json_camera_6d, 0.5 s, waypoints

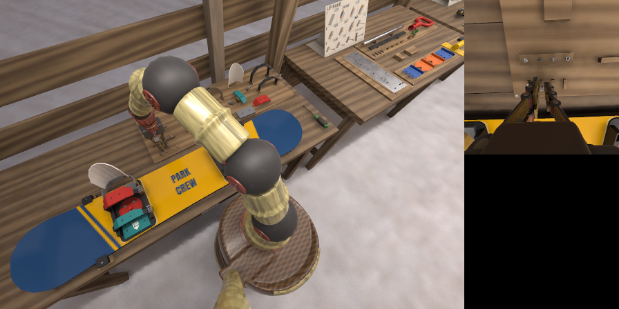R -356 -46 956, -1 47 88, 85 -46 26, 10. Base. Camera 867, 0 -48 -88
{"arm": {"position": [-0.356, -0.046, 0.956], "rotation": [-0.525, -0.753, 0.396, 0.851, -0.458, 0.257], "gripper": 0.010}, "base": [0.000, 0.000, 0.000]}

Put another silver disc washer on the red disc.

{"arm": {"position": [-0.343, -0.057, 0.935], "rotation": [-0.491, -0.769, 0.408, 0.871, -0.430, 0.239], "gripper": 0.000}, "base": [0.000, 0.000, 0.000]}
